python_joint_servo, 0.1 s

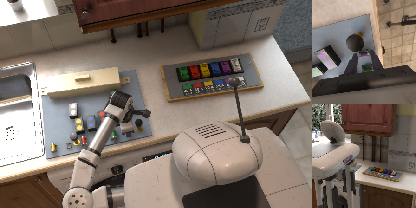R joints -92 97 80 133 78 92 52, 554 142 35, 0 -1 -100, -100 6 -1, 36. Torso joints 615. Base. Camera -58 200 1252, 49 -14 -86, -30 -95 -1
arm.servo_j([-1.605, 1.684, 1.392, 2.319, 1.361, 1.613, 0.903])
arm.gripper.move(0.036)
torso.move(0.615)
base.move(0.000, 0.000, 0.000)

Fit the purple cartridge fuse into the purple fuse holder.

arm.servo_j([-1.605, 1.679, 1.405, 2.322, 1.374, 1.606, 0.902])
